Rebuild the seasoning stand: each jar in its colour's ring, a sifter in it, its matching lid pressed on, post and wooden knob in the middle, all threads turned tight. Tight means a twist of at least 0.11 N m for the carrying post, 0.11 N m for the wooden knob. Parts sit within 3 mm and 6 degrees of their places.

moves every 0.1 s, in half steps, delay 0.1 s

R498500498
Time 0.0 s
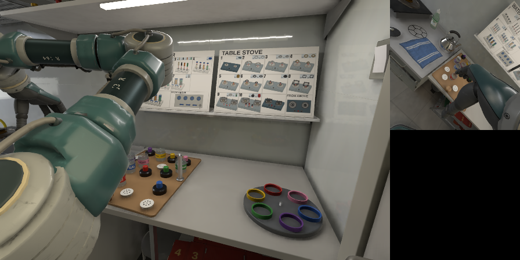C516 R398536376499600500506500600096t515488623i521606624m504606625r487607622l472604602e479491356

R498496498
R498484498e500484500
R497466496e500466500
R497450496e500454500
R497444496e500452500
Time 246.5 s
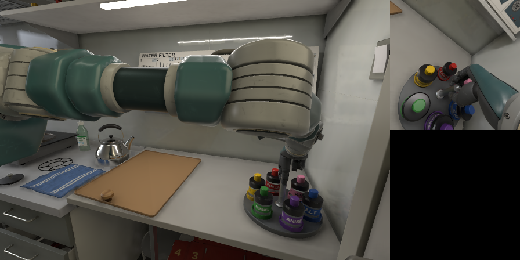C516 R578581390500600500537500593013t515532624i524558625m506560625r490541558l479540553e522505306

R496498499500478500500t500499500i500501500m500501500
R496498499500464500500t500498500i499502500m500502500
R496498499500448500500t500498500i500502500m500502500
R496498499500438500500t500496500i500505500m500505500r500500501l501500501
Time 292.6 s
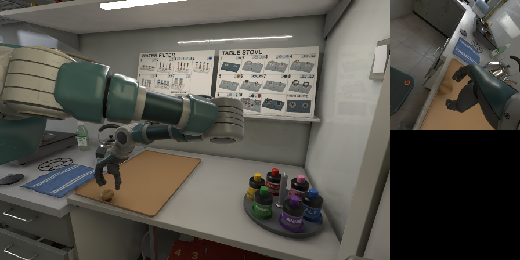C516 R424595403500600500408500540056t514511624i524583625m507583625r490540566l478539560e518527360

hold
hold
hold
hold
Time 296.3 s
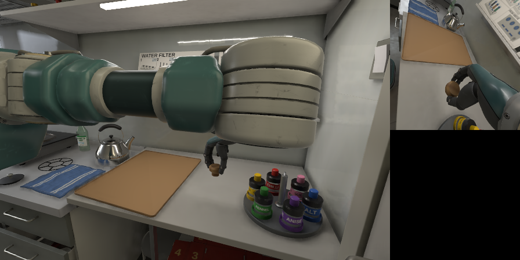C516 R527572394499600500449499586037t515520624i523572625m506571625r490543556l478541551e520505299

R607474492500520498500e504504511
R607474492500520500500
R607474492500520498500
R609474491500520498500
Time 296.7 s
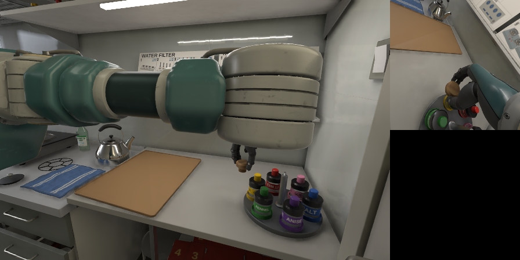C516 R549567392499600500462499592037t515520624i523572625m506571625r490543556l478541551e521506301

R607476492500520498500
R607482492500518498500t500517496
R601488493500514498500
R574502495
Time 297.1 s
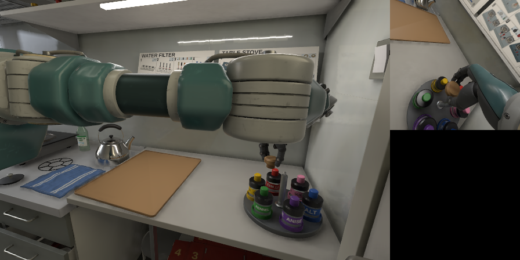C516 R571563390500600500473500596037t515520624i523572625m506571625r490543556l478541551e524507310

R544512495
R518512496
hold
hold
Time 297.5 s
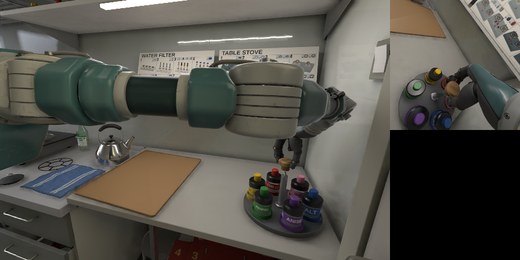C516 R578565390500600500474500597037t514520624i523572625m506572625r490543556l478541551e525508315

hold
hold
R499504496
R499510496
R499514496
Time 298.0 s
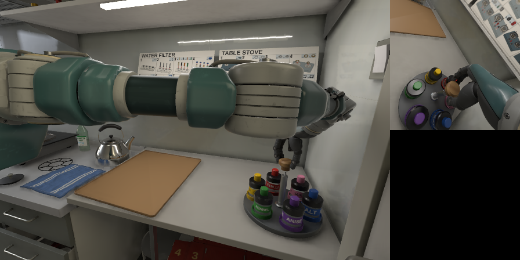C516 R578566390500600500474500597037t514520624i523572625m506572625r490543556l478541551e525508316

R498514498
R496514499
R496514499
hold
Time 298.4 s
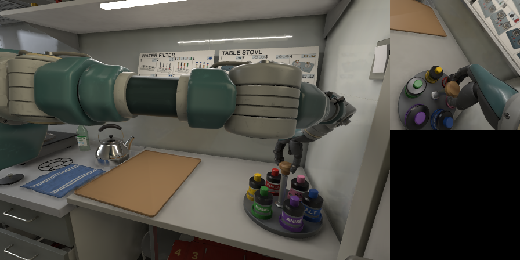C516 R578569390500600500474500597037t514520624i524572625m506572625r490543556l478541551e525509316

hold
R497502496500526500500
R497502496500552500500
R497502495500572500500
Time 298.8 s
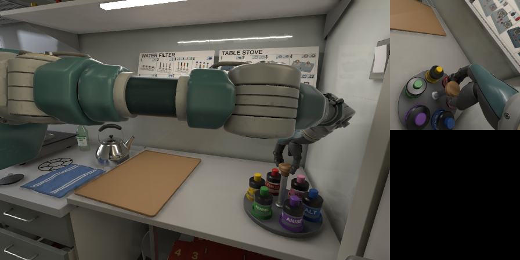C516 R578570390500600500484500599037t514520624i524572625m506571625r490543556l478541551e524508312

R497502496498580500500
R497502496498582500500
R495502497500580498500
R495502497500576498500
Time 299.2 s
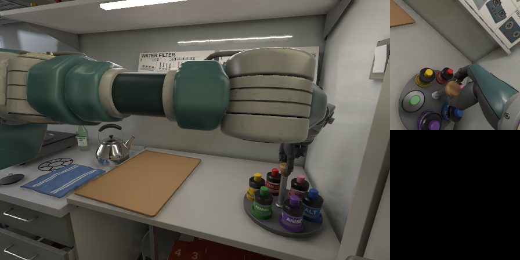C516 R578570390499600500537501593037t514520624i524572625m506572625r490543556l478541551e521505302

R495502497500576500500
R495502497500580500500
R495500497500582498500t503517497m500491497
R496500499498590498500
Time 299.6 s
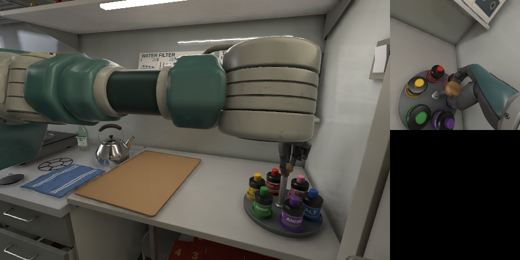C516 R578569389500600500579500561037t514520624i524573625m506572625r490543556l478541551e521505302

R496500499498602500500
R496500499500610500500
R496500499500610498500
R496500499498610498500
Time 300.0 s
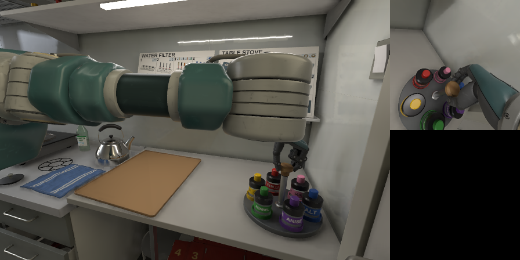C516 R578570389500600501600501497037t515520624i524573625m506572625r490543556l478541551e524509314

R496500499498610498500
R496498499498610498500e506504607
R496498499498610498500
R498498498498610498500
